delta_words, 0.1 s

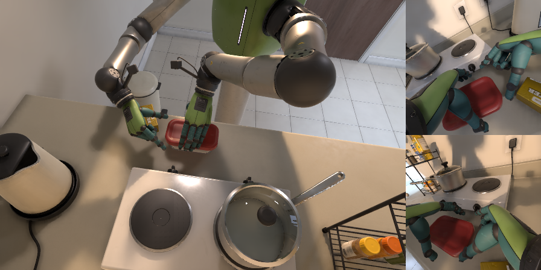R -77 639 428, 78 63 2, 3 0 -100, 72, tips 15 -12 123, 15 105 124, 6 44 75, -10 40 67, -21 39 60. L -8 645 440, -23 97 -3, 12 6 99, 96, tips 15 20 119, 21 -113 120, 4 -114 120, -12 -115 117, -28 -112 97. Camera 721, 6 83 55, 100 -7 0

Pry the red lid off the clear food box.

R right 0t500500500i500500500m500500500r500500500l500500500 L right 1 down 13 away 1 tipaway 0t500488504i500506502m500504501r500503502l500503502
